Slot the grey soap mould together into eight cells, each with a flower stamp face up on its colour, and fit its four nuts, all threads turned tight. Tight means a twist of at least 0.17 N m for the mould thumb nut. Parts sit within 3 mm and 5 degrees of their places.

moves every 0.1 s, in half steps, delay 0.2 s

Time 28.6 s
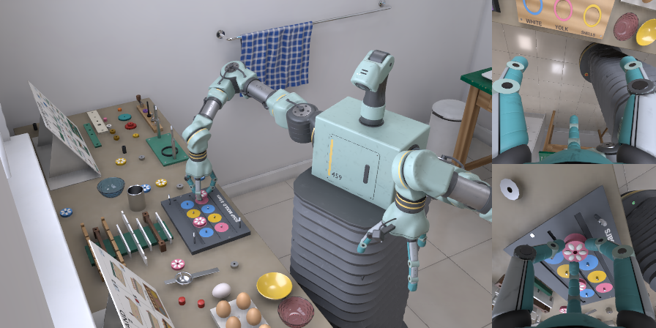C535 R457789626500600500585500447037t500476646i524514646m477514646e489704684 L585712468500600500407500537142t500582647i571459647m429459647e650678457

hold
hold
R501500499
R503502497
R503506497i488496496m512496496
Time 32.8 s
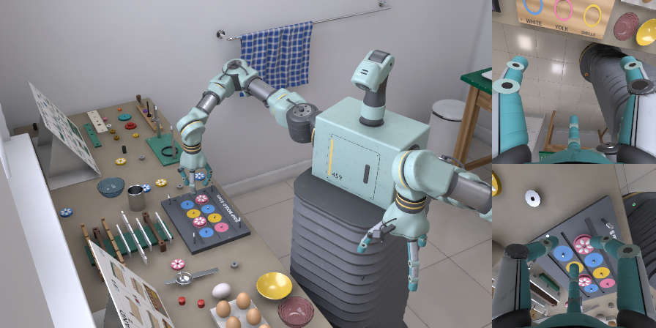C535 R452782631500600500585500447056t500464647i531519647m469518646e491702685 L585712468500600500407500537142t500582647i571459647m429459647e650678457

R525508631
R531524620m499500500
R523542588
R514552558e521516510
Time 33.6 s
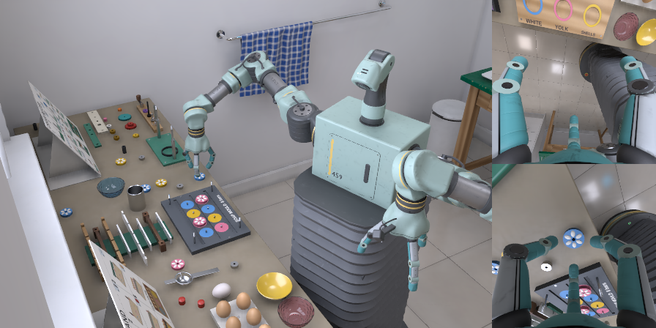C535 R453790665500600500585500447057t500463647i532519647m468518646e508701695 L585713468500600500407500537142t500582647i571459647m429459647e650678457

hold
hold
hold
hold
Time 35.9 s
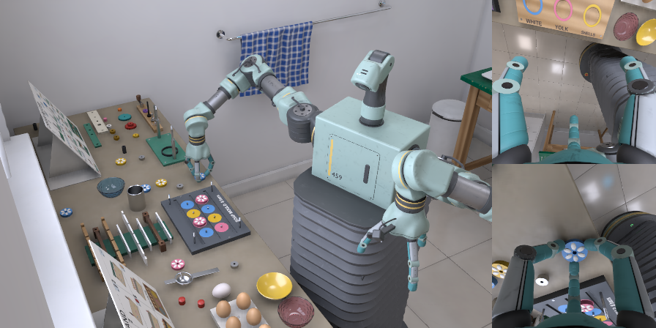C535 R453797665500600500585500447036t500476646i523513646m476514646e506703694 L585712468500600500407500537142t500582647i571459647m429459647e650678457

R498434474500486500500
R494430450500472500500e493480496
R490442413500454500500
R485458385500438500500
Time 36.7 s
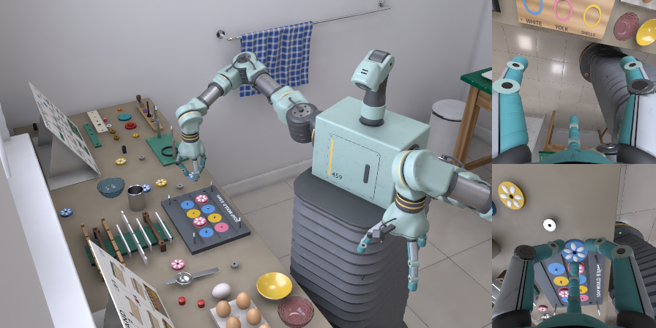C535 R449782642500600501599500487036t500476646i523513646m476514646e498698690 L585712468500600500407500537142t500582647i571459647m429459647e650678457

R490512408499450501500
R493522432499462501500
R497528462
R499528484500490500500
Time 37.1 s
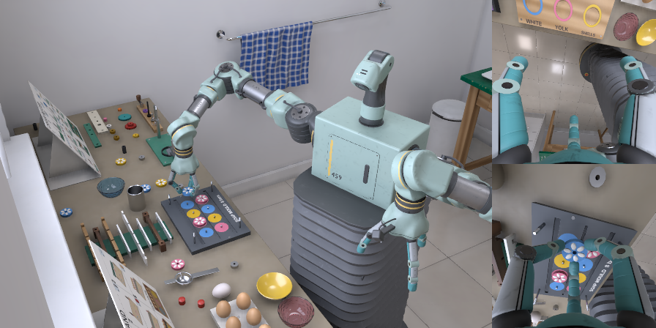C535 R446784622500600500597500525036t500476646i523513646m476514646e483703679 L585712468500600500407500537142t500582647i571459647m429459647e650678457

R501518499
hold
hold
hold
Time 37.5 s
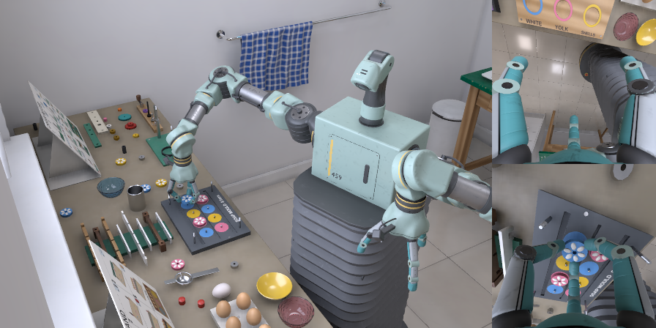C535 R446789619500600500595500532036t500476646i523513646m476514646e479705676 L585712468500600500407500537142t500582647i571459647m429459647e650678457

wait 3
R501498501
R500502503
R500506503
R501508501
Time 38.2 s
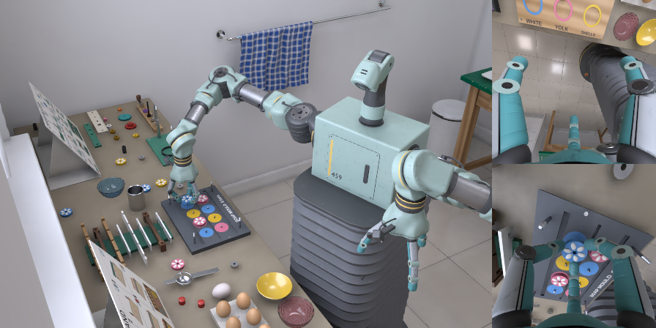C535 R446789619500600500595500531036t500476646i523513646m476514646e479705676 L585712468500600500407500537142t500582647i571459647m429459647e650678457

R501510501
R501510501i489495496m509493496
R501510501
R503508500
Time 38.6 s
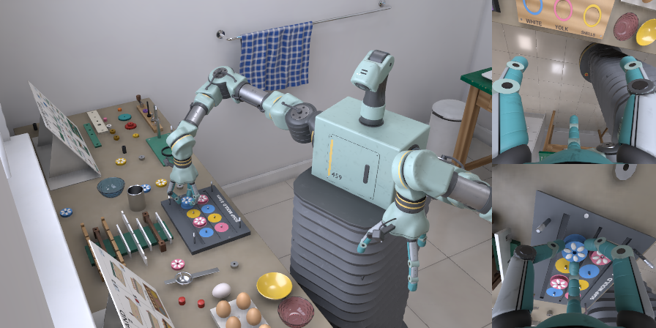C535 R445791619500600500595500532036t500476646i523513646m476514646e479705675 L585712468500600500407500537142t500582647i571459647m429459647e650678457

R503508500
R503508500
hold
hold
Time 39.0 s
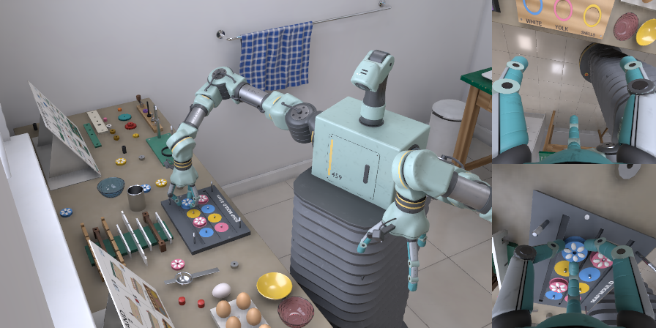C535 R445793619500600500595500531036t500476646i523514646m476513646e478706675 L585712468500600500407500537142t500582647i571459647m429459647e650678457

R501498501
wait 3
Rt500506498i492495497m509495497
Rt500502499i497498499m503498499
R503496500t500499500i501500500m499500500
R503490500t500498500i502501500m498501500
R501472501t500497500i503502500m497502500
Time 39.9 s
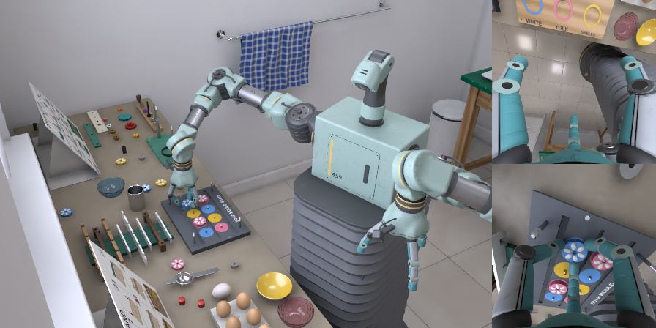C535 R445794619500600500595500531037t500475646i523514646m475514646e478706675 L585712468500600500407500537142t500582647i571459647m429459647e650678457

R501450507500502500500t500496500i503502500m497502500
R498438527500508500500t500491500i507504500m494504500e523488522
R493438551500516500500t500492500e536484532
R476454589500528500500t500494500e547484541
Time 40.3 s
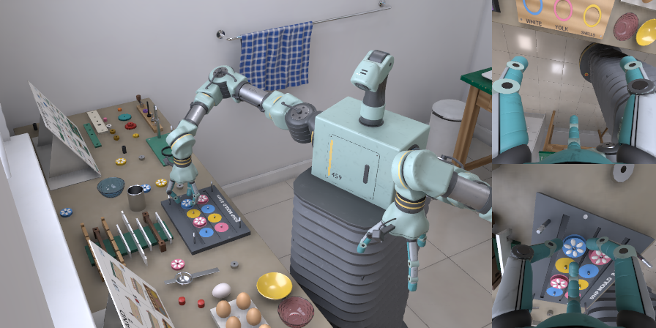C535 R445789620500600500595500531045t500471646i526516646m472516646e479705676 L585712468500600500407500537142t500582647i571459647m429459647e650678457

R459470616500538500500t500497500e547482538
R433486627500546500500e532488525
R412498619500550500500e503502503
R398510596500546500500
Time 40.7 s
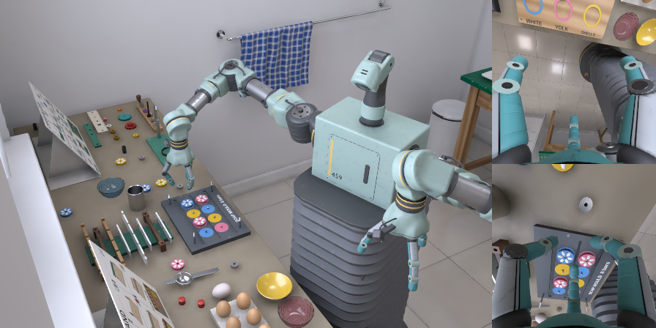C535 R440781635500600500599500513057t500464646i531519646m468518646e487702682 L585712468500600500407500537142t500582647i571459647m429459647e650678457

R399524574501540501500
R420542546501530501500
R446552527501520501500
R473550512
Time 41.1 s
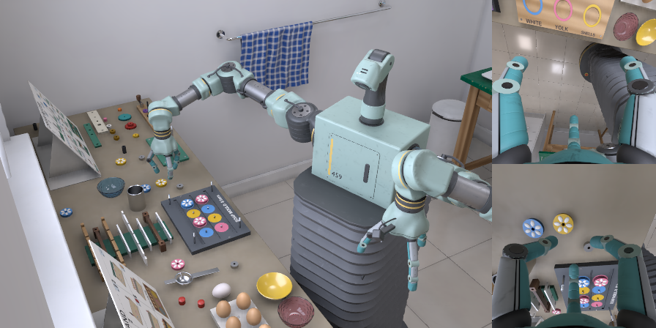C535 R423784652501600499599499486058t500463646i531519646m468518646e485703681 L585712468500600500407500537142t500582647i571459647m429459647e650678456

R490538504
R500520500
R503506500
hold
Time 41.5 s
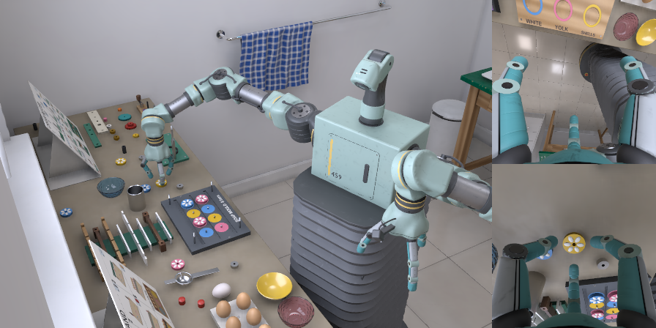C535 R417793655501600500598499480058t500463646i531519646m468518646e479707676 L585712468500600500407500537142t500582647i571459647m429459647e650678457

hold
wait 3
R503510500t500504500i497497500m504498500
R501520501501502501500
R501524501t500504500i497498500
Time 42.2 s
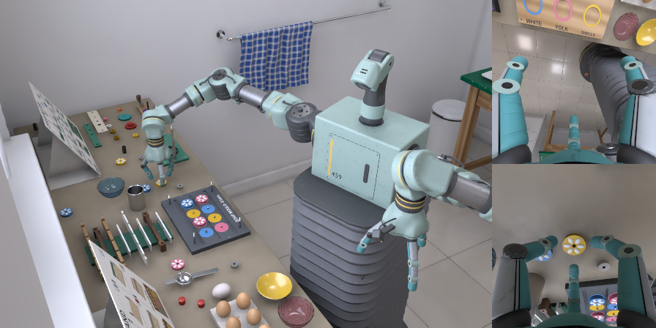C535 R417793655500600500598500480058t500463646i531519646m468518646e479707676 L585712468500600500407500537142t500582647i571459647m429459647e650678457

R501516501t500504500i496498500m503498500
R503508500499500501500t500504500m503498500
Rt500504500i496498500m503498500
Rt500504500i496498500m503498500
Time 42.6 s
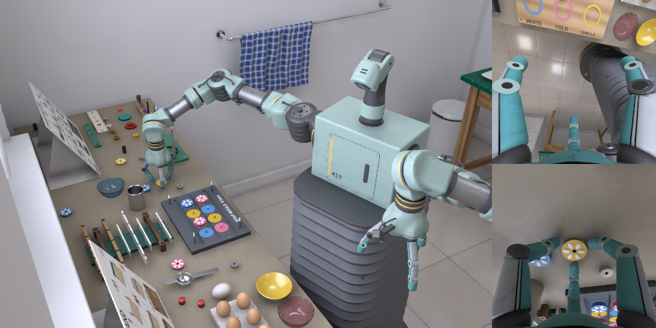C535 R417797655500600501598500479049t500468646i528516646m472516646e478708674 L585712468500600500407500537142t500582647i571459647m429459647e650678457

Rt500504500m503498500
Rt500504500i497498500m503498500
Rt500499500i497498500m499500500
Rt500501500i499500500m501500500
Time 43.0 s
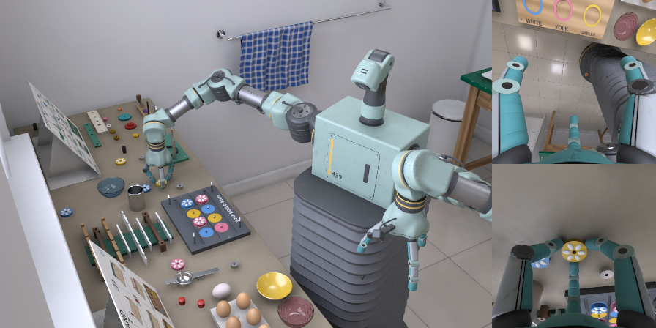C535 R417798655500600500598500479041t500473646i525514646m475514646e478708675 L585712468500600500407500537142t500582647i571459647m429459647e650678457

Rt500504498i495497498m505497498
Rt500508498i491495497m510495497
Rt500509497i489494496m511493496
R503494500500500500500i490494496m510494496
R503488500
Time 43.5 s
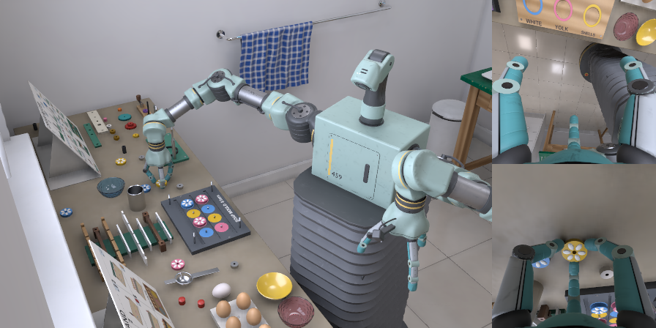C535 R417798655500600500598500479038t500474646i523514646m476514646e478708675 L585712468500600500407500537142t500582647i571459647m429459647e650678456

R503468500
R506446497500498500500
R513418485500492500500
R525402468500482500500e523484522
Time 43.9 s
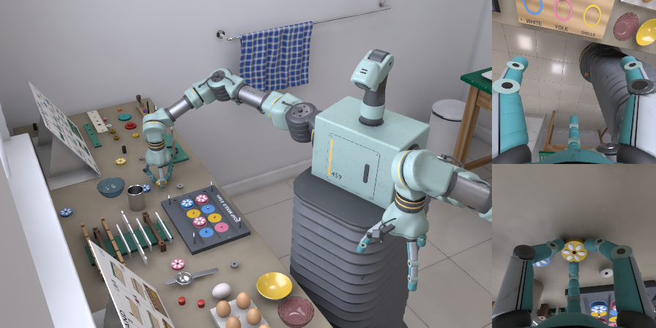C535 R417796655500600500598500479037t500474646i522513646m476513646e478707675 L585712468500600500407500537142t500582647i571459647m429459647e650678457

R541400439500468500500e521488519
R557412415500458500500
R572434393500446500500
R581454382500440500500
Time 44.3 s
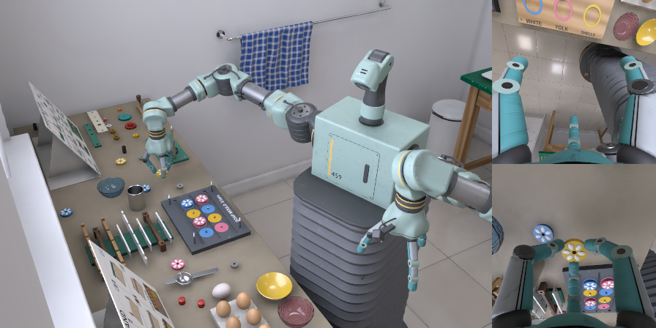C535 R421781650500600500599500489037t500474646i522513646m476513646e483704679 L585712468500600500407500537142t500582647i571459647m429459647e650678457

R587474374500436497500
R588486369500434497500
R587494368499434499500
R587496371499434499500
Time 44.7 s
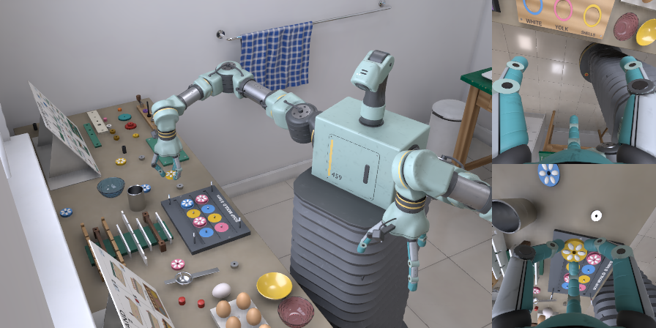C535 R434772630499600500597501524037t500474646i522513646m476513646e483702679 L585712468500600500407500537142t500582647i571459647m429459647e650678457

R581498379500438500500
R577498389500442500500
R563498407499452499500
R552498424499462499500m510496496
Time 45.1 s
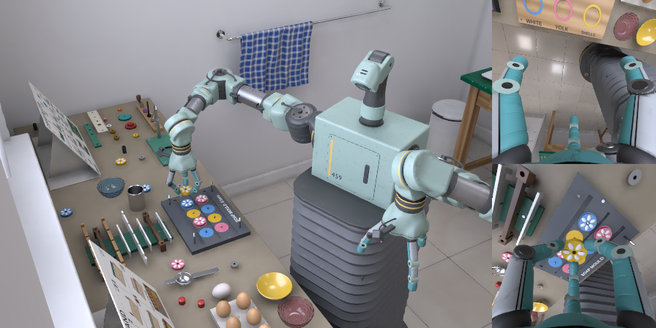C535 R449771606500600501580500560037t500474646i522513646m476513646e475706671 L585712468500600500407500537142t500582647i571459647m429459647e650678457

R537498446499472499500
R528496463500482500500
R515496481500490500500
Rt500506497i493495497m508496497
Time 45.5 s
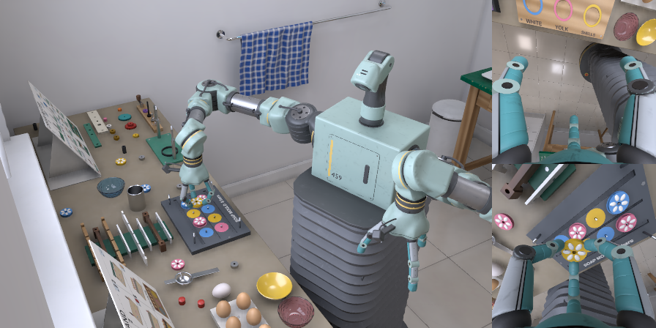C535 R458771591500600500561500579037t500475646i523513646m476514646e467711661 L585712467500600500407500537142t500582647i571459647m429459647e650678457

R503498500t500505498i495496498m506497498
hold
Ri493496498m507497498
Rt500506498i492495497m508496497
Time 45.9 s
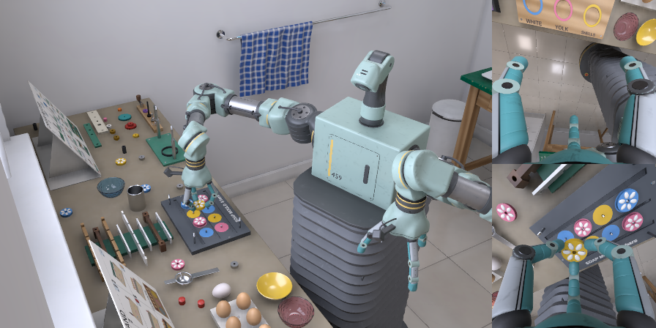C535 R460771589500600500558500582037t500474646i523513646m477514646e466713659 L585712468500600500407500537142t500582647i571459647m429459647e650678457

Rt500507498i491495497m509495497
Ri490494496m510495496 B499499501
B495495506
Rt500505499i494496498m506497498 B489488513
